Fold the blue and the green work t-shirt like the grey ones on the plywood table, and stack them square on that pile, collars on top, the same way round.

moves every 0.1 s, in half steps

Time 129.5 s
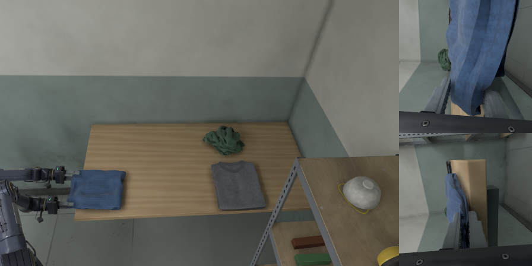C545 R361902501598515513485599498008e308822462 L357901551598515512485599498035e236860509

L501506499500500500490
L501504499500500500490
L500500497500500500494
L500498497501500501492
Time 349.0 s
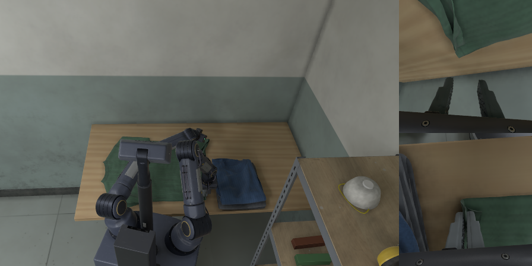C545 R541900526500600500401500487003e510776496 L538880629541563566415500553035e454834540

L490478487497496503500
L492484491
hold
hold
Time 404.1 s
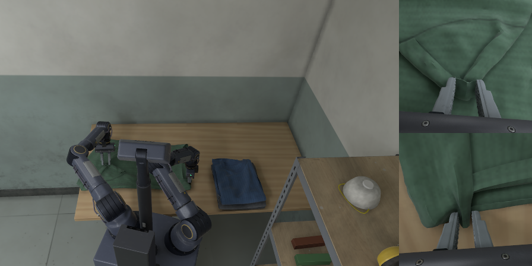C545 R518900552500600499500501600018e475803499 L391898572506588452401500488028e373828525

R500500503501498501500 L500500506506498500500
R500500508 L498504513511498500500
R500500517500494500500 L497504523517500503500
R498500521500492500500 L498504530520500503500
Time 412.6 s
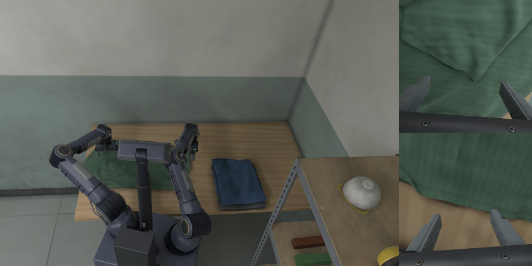C545 R518892594504600502457500590070e497818517 L394890582499600510401500487100e362810507

R500494500501494499500 L501496504503500500460
R500492503501488496500 L501494513503500500460
R498488507503482494500 L500490523504500501500
R498486510504478493500 L500490528506500500500
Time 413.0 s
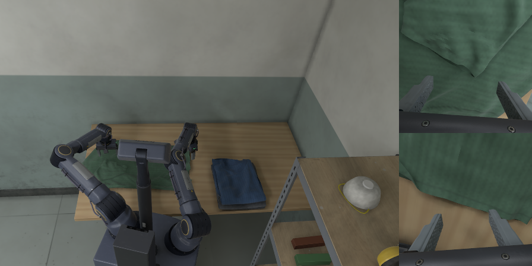C545 R518891595506600504450500587059e496818517 L394889584499599512401500487085e363810509

R497484514506474492500 L500488534507500502460
R496484515507472490500 L501488535507500502464
R496486515509470492500 L501490535507500502500
R496488515509470492500 L501492535508500500500e508516517
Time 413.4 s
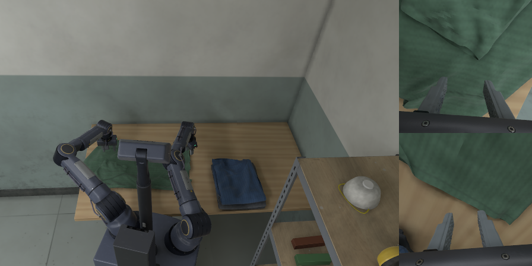C545 R517888598511599511433500574034e494817516 L393887592498599516401500487045e365812512

R494490517509470492500 L501492535508500500500e508518517
R494492517509470492500 L501494535507500502500
R494492517510470493500 L501494535507500502500
R494494517510472493500 L502496534507500502500
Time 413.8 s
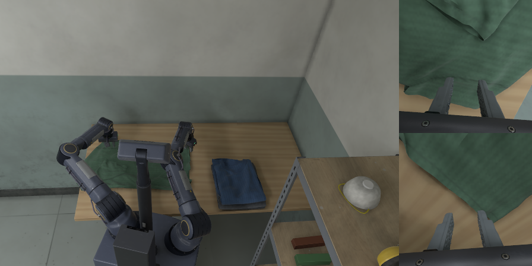C545 R515887602514597519420500560034e492815515 L393886599498598521401500487034e367815516

R493496518510472493500 L500496531507500502500
R493496521510470493500e494506500 L501498533507500502500
R493498521510470496500e496508501 L501500530507502502500
R493502521511472497500e499502499 L504500530506502500500
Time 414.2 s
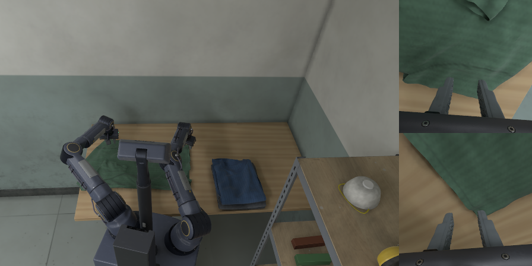C545 R513886607513595530408500538034e491816514 L393886608497597526401500488034e369817519

R493504521513472496500 L501502530506502500500
R490504521513472496500 L501506530506504500500
R488506522514470497500 L502506528507506502500
R490508524514472497500 L501508527507506502500
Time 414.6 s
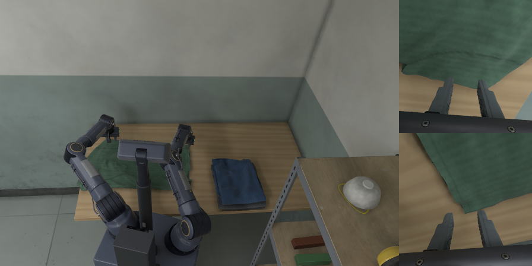C545 R511888613508591541402500518034e491814514 L393888615498595530400500491034e372820523

R491510523513472499500 L502510525504504501500
R490512524514472500500 L502510525504506501500
R491512523514474500500 L504510521506506500500
R490510518513478502500 L501510518504506499500
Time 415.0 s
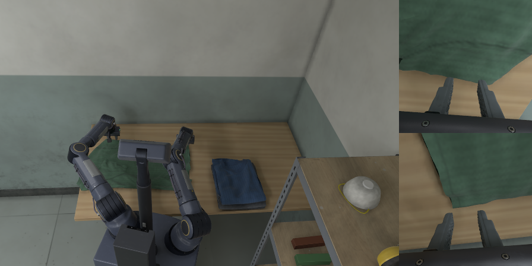C545 R509891618499587550400500498034e494814515 L393891620498594533400500495034e374824525

R493508515510482502500 L503508514503504500500
R494508511507486502500 L503506511
R497504506 L501502504501502501500
R500498500503498500500
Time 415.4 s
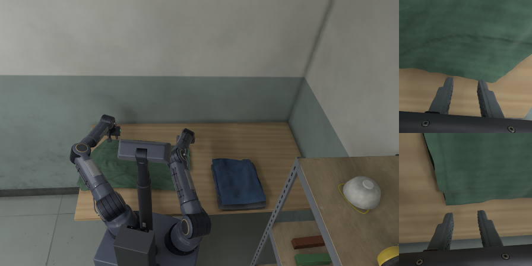C545 R507892621493584554401500487034e498815517 L394892623499594534400500497034e376826527

hold
hold
R501506499 L500502500500502500500
R501514501497500500500 L501510501500504500500
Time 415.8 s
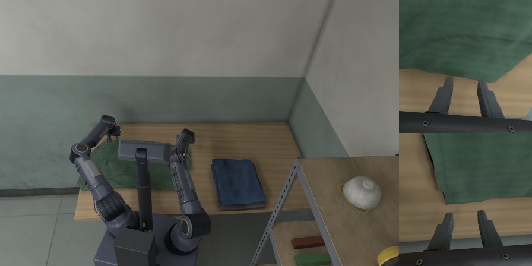C545 R507893621493583555401500487034e498815517 L393893623499594534400500498034e376826527

R501522504 L501516504501506499500
R501524504 L500520506503506500500
R504524504499500501500 L499522504501508501500
R501524504 L500522503500508500500
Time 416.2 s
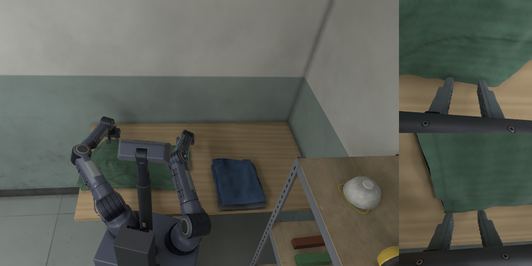C545 R507898623493584553401500487034e499820519 L393897625501594535400500503034e377830528

R501520504 L500518503500506500500
R501516501499500499500 L501514501500504500500e506524506
Le503522503
hold
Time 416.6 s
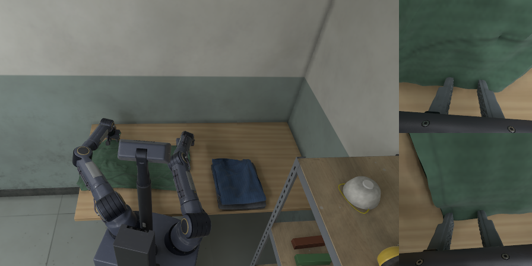C545 R507902624493585552401500487034e501824520 L393901626503594534400500507034e377834529

hold
hold
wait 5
L501498499
R501500499 L501500499
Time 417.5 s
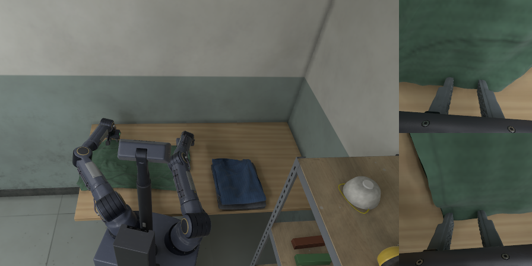C545 R507902624493585552401500487034e501824520 L393901626503594534400500506034e377834529

R501502499 L501502499500502500500
R503504500 L501504499
L501502499
R501502499 L501502499
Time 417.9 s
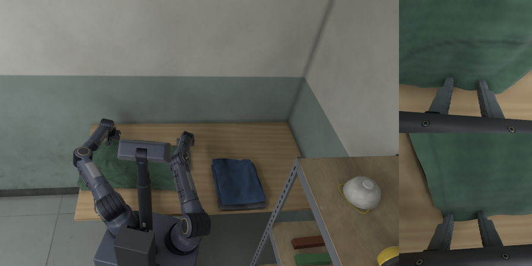C545 R507903624493585552401500487034e501825520 L393902626503594534400500507034e377835529

R500502500 L500502500501498501500
R500502500
L499498499
R501502499 L500498497
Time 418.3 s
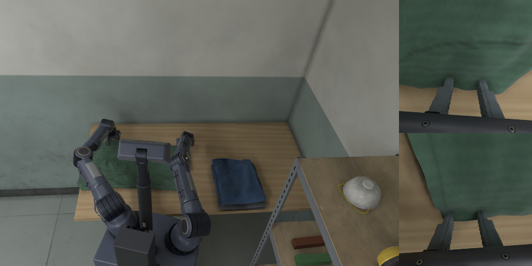C545 R507903625493585552401500487034e501826520 L393903626502594535400500506034e378835529

hold
hold
hold
Re504508504 Le499544499
R503500497500500500490 L501498499500500500490
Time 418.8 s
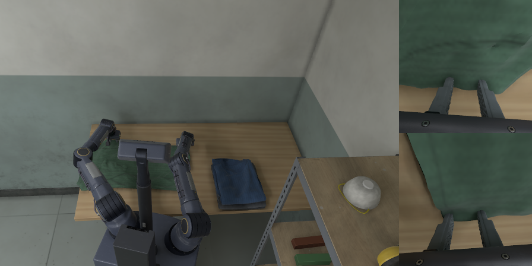C545 R507903625493585552401500487034e502826521 L393902626502594535400500507034e377838529

R501502499500500500490 L499500499500500500490
R501502499500500500490 L501498499500500500490
R503502497500500500490
R503504497500500500490 L503498497500500500490
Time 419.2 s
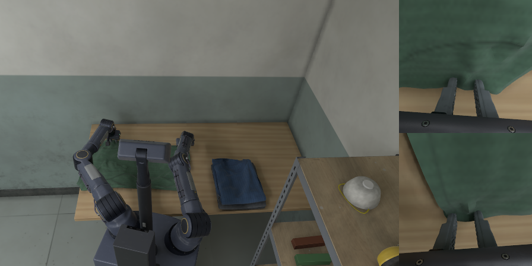C545 R507903625493585552401500487024e502826521 L393903626502594534400500506024e377841529

R501504499500500500490 L503498497500500500490
R501504496500500500490 L500498497500500500490
R501504496499500501493 L500498497500500500493
R503504497499500501494 L501498499500500500493
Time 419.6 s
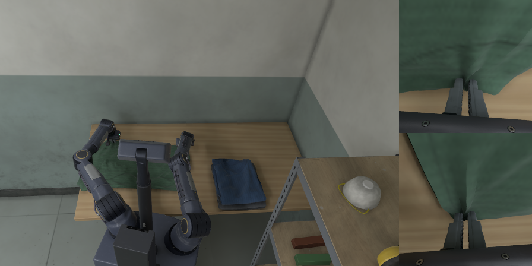C545 R507903625493585552401500487006e502826521 L393903626503594534400500506005e377841529

R503504497 L501498499500500500495
R503504497500500500495
hold
hold
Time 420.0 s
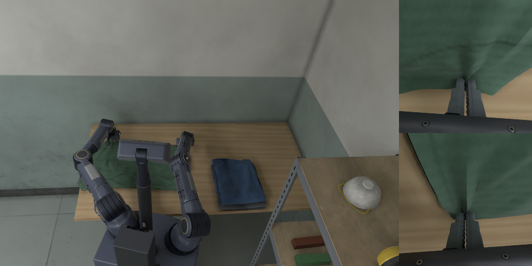C545 R507903625493585552401500487002e502827521 L393903626503594534400500506003e377841529

hold
hold
R503506497
hold
hold
R503504497
hold
hold
hold
hold
R503506497
hold
hold
R503504497
hold
hold
hold
hold
R503506497
hold
R503504497
hold
hold
hold
R503506497
hold
hold
R503504497
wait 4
R503506497
hold
hold
R503504497
hold
hold
hold
R503498494 L501490496503500500500e496506499
R503490492 L502480493
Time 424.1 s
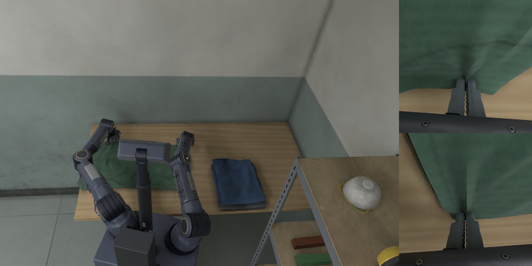C545 R507903625493585552401500487002e502826521 L393902626503594534400500507003e376841528

R503480489503500500500 L502472487504498501500
R502470487506500500500 L502464484506496500500
R503464483506500500500 L503460480507494499500
R505464482506500500500 L503458477508494500500
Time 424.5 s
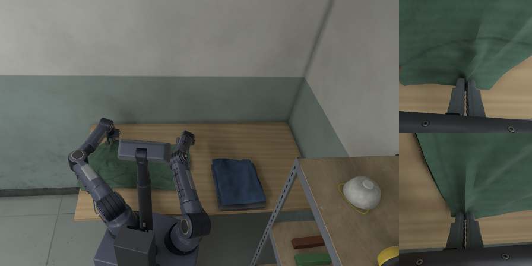C545 R507898623493584555401500487002e500819519 L393895623502592539400500504003e372837525

R503464477507500502500 L503458475511496500500
R503466475507500502500 L503460472511496500500
R505468473506500500500 L502462470510496499500
R503470472507500502500 L505464470511496500500
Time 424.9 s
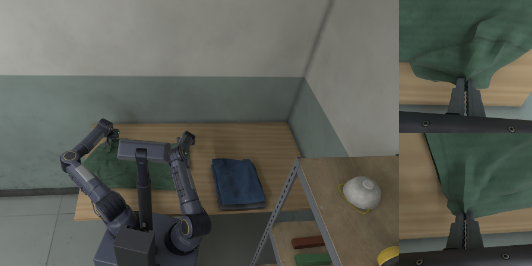C545 R508891618493581559401500487002e499808515 L393887618500589546400500501003e365832518

R503472469507502502500 L503468466514496500500
R503476466508500500500 L505472462514496500500
R505484465510500502500e516456482 L503482458514496500500e469492460
R505492462510500502500 L505490456514496500500
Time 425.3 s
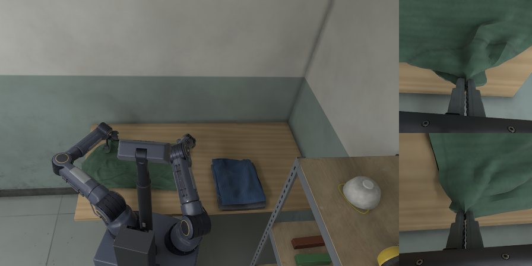C545 R508886613492577563401501487002e501797510 L394882612499585553400500498003e358827509

R505498462507500502500 L505496456514496500500
R506500460507500502500 L505498456514496500500
R506504460507500502500 L506500458514496500500
R505504462507500502500 L505498459513498502500
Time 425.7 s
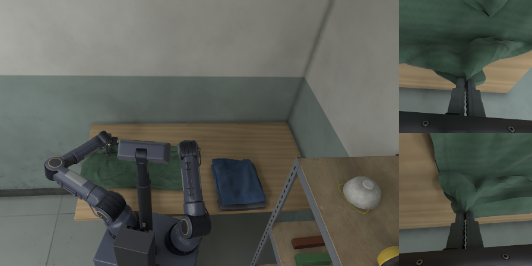C545 R509886604492573568401500488002e515788508 L395882601497578563400500495003e353826500

R505502462507500502500 L506498458511498500500e482510467
R505496462507498502500 L505500456511496500500
R499502462508498503500 L502506456513494502500
R499510465508500503500 L502512459513494502500
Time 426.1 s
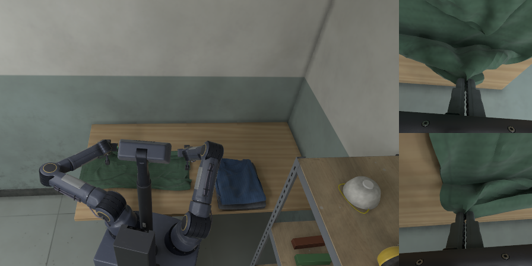C545 R510887596491569572401500487002e542789507 L395882593494572570400500492003e349827493

R503520469507500502500 L503522463508496500500
R503524472506498500500 L503528466508496500500e488540476
R502526473507498502500e541536508 L503528469507496502500e490544481
R500524477e535532510 L503526475506498500500
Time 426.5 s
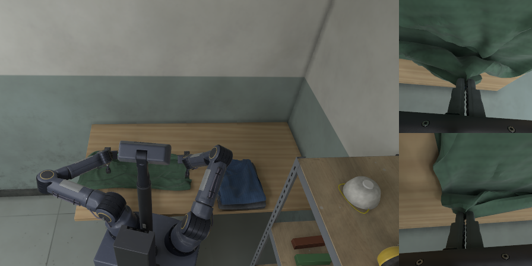C545 R510892590490566575401500487002e552795508 L396888586492567574401500489003e346835488

R500520483504500501500e524526510 L503522480504498501500
R502522484e515526507 L503522483503498500500
R502510490e508514503 L503508489
Re504506501
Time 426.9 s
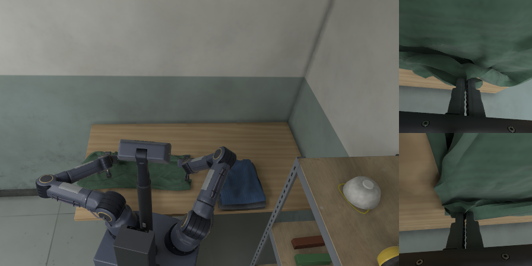C545 R510896587490564576401500487002e556800509 L396892582491565575401500488003e346840485

hold
L501498499
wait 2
R502504490497500500500 L500506489497498500500
R503510483492500500500 L500514477492498500500
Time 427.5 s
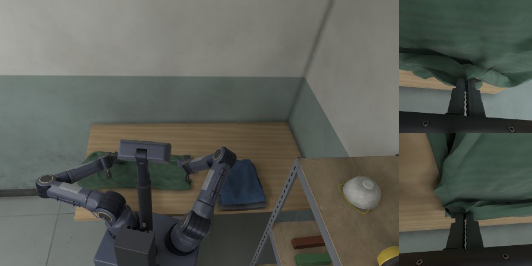C545 R510896587490565575401500487002e556800509 L396893582491566575401500488003e345840485

R505514479487500498500 L502516473492498500500
R503512480487500498500 L502514476492500500500
R503506486 L500510483493500498500
R502500493497500500500
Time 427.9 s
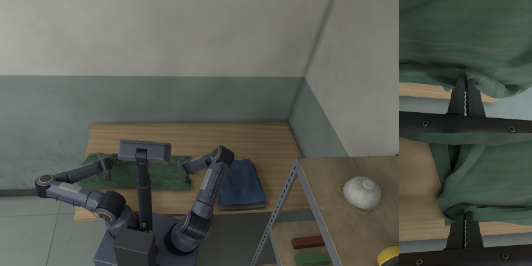C545 R511899584491570570401500487002e553797509 L396896577491570570401500487003e345838484

hold
hold
hold
hold
R501498499500500500518 L501498499501500501517
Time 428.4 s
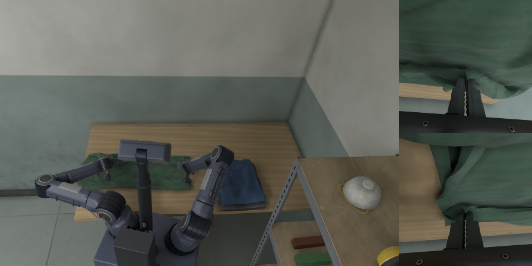C545 R511899583491571570401500487002e553797509 L396896577491571570401500487003e345838484

hold
hold
hold
hold
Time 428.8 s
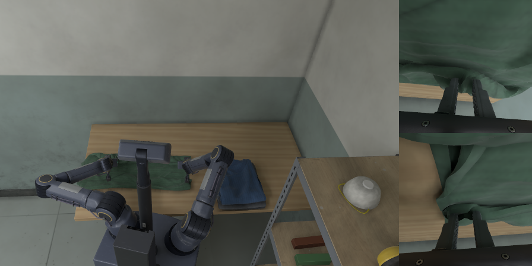C545 R511899583491571570401500487020e553796509 L396896577491570570401500487020e345838484

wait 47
R501500496 L501498496499500499500
R502500490494500500500 L502498490494500500500
R503500483487500498500 L503496483489500500500
R503500477483500497500e476480495 L506496477482500498500e503472509
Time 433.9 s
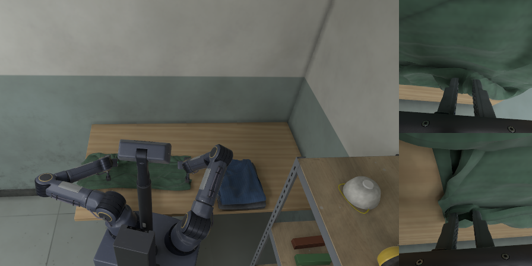C545 R511899582491574567401500487020e550794508 L396896576491574567401500487020e345835485

R505502473479500495500e432456491 L505498476477500497500
R506502475477500497500 L505496482480500497500
R497494486483500500500 L502494487484500498500
R497498491487500501500e366472491 L503494489484500498500
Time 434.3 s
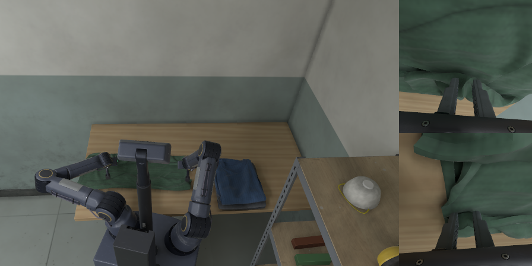C545 R511900577493583555401500487020e534785506 L397896572493582556401500487020e346829486

R502494490484500498500e329482482 L504492490483500500500
R502480484479500495500e321498473 L503486489479500498500
R502470484473502495500e352512471 L504478487475500497500
R499466490470502495500e391522477 L506472492470500495500
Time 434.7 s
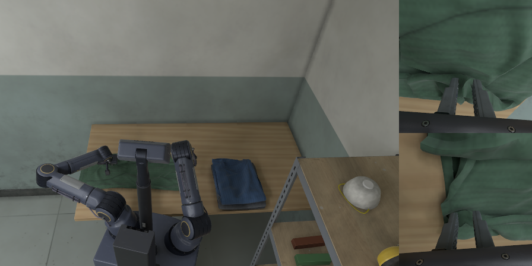C545 R510896575494590542401499487020e501784501 L397893570494590542401499487020e348823490

R499470493470500495500e429528491 L506472497470500495500
R493470498473500495500 L504470504470500495500
R487468501473500495500 L503470509470500495500
R486470505475500497500 L503472514472500497500
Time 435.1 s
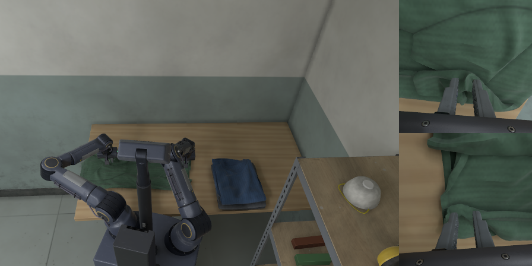C545 R509889575497597523401500487020e489789500 L398887571497598521401500487020e352818497

R486472508477500497500 L503474517476500498500
R486474511482500498500 L504474518479500498500
R484476510484500498500 L503478517482500498500
R489482508490500498500 L501482516486500500500
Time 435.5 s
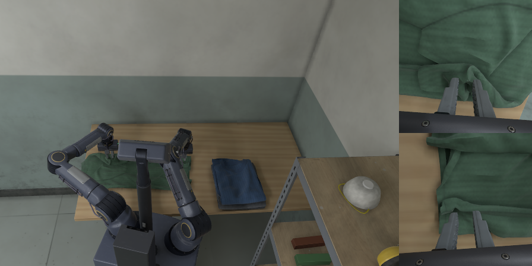C545 R505884578499600508401500487020e489794503 L398882575499600505401500487020e358818506

R490488507493500498500 L501486513490500498500
R496492504
R500496500499500501500
hold
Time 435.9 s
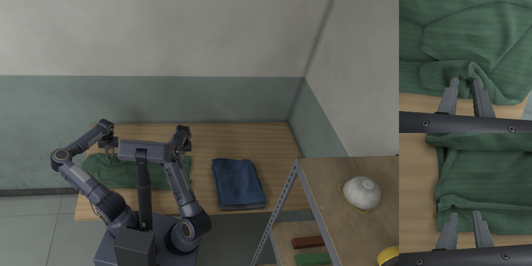C545 R504882579500600505401501487020e489796504 L398881577500600500401500488020e360818509

hold
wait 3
R499498499
hold
hold
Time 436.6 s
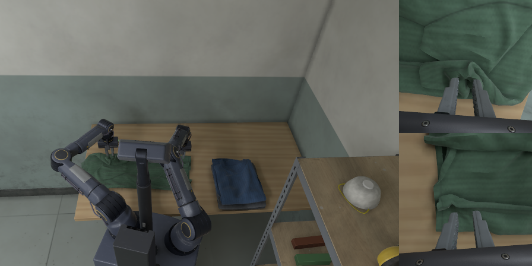C545 R503882579499600505401500487020e489796504 L398881577500600500401500487020e360818508

hold
R501502504500500500540 L500500506497500500522
R501506513497500500540 L497502514494500500500
R503512520494500500540 L494506520492500500500
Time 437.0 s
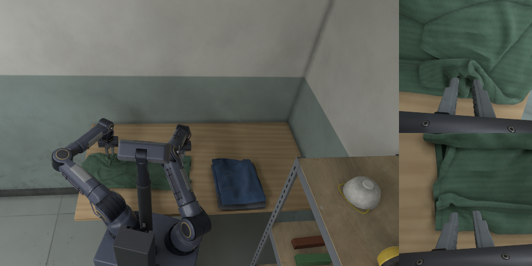C545 R503883580500600505401500487020e490798506 L398881578500600499401500487020e361819511

R501514524496502499540 L493510524492498500500
R501518527497500500540 L491514528492500500500
R500524525496500501540 L493520530490500498500
R501532521497500500529 L495526524490500498500
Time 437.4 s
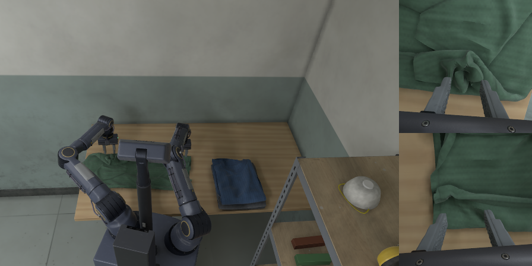C545 R503887587500600500401500487060e493805512 L396885585501600491401500487042e366823517

R501536516 L495534518492500500500
R501536510 L496538510494500500500
R500536506 L497538508496500501500
R500534503 L499536504497500500500
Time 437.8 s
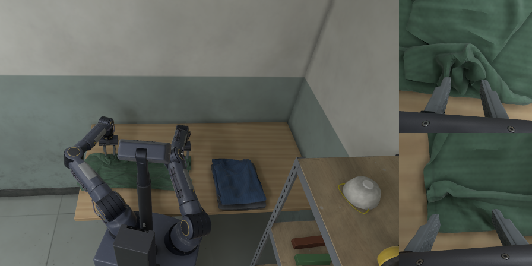C545 R503895590500600500401500487075e495812515 L395893588501599486401499487042e370828522

R501532501 L500532503
R503524500e498524507 L500526500
R501516499 L501518499
R501508499 L501510499
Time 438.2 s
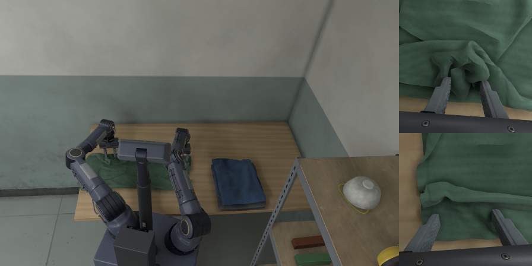C545 R503901590500600500401500487075e495816516 L395899589502599485401500487042e370832523

hold
hold
hold
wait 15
R502500490 L501498496500500500490
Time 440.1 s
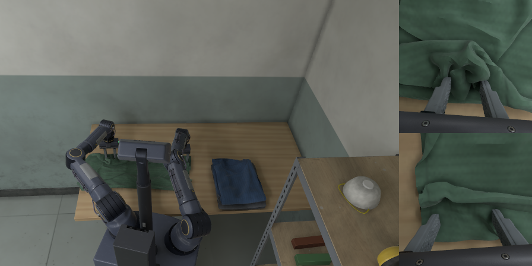C545 R503902590500600500401500487075e495817516 L395900589502599485401500487042e370832523

R503500483 L501496496500500500490
R503498475 L503496497500500500490
R505498470
R505500468 L501498499500500500490
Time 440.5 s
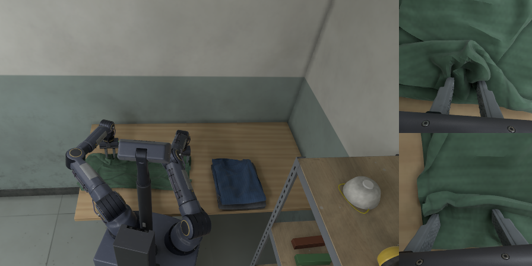C545 R504902586500600500401500487075e492813514 L395900589502599485401500487032e370832523

R505500465 L500498497500500500490
R505498462 L503498497500500500490
R506500460 L503498497500500500490
R506500460
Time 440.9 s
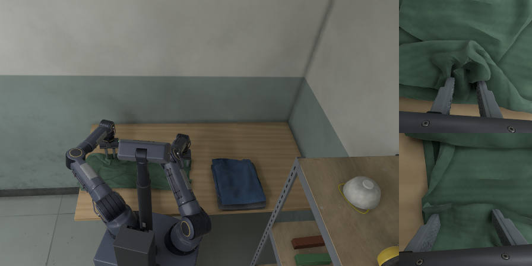C545 R504902579500600500401500487075e489807510 L395900589502599485401500487032e370832523

R506498460
R505490465e487482484 L500496497501500501490
R506484469 L500496497501500501490
R503476475 L501498499500500500490
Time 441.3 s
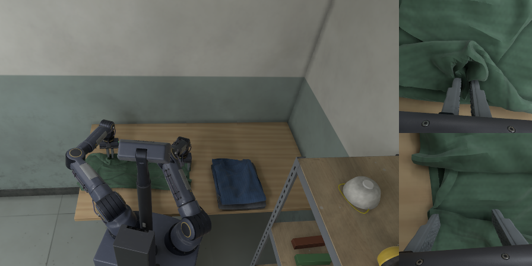C545 R505901571500600500401500487075e487801506 L395900589501599485401500487012e370832523

R505470482 L501498499500500500494
R503468486
R503470489
R503476492
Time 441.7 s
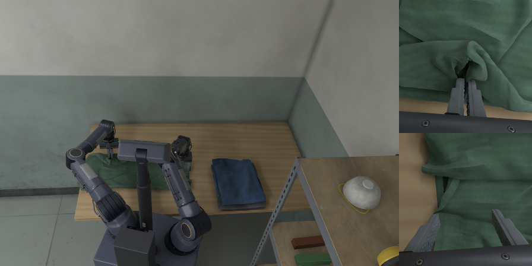C545 R506895568500600500401500487075e487796503 L395900589502599485401500487004e370832523

R503482494
R501488496
hold
hold
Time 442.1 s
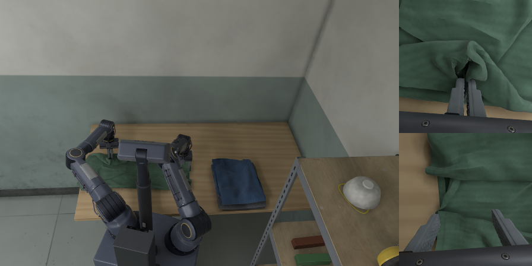C545 R506892568500600500401500487075e487794502 L395900589502599485401500487004e370832523

hold
L501490496503500500500
L500482494504500501500
L499472493507500502500
L502468490510500502500e482488481
